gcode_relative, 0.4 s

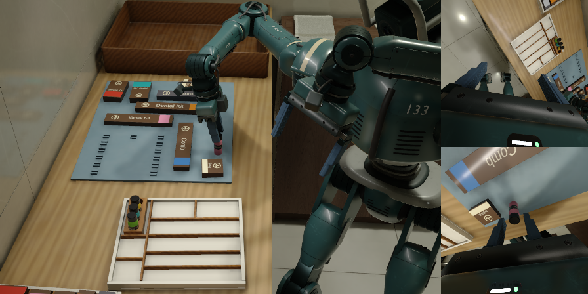R 186 -421 78, -9 18 -98, -90 -43 0, 38. L 419 -48 349, 24 -21 -95, -18 -97 17, 110. Base. Camera 1110 297 956, -62 -48 -62, -61 80 0

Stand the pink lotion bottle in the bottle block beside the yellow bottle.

T1 G91 G1 X-0.2 Y-0.1 Z-18.0
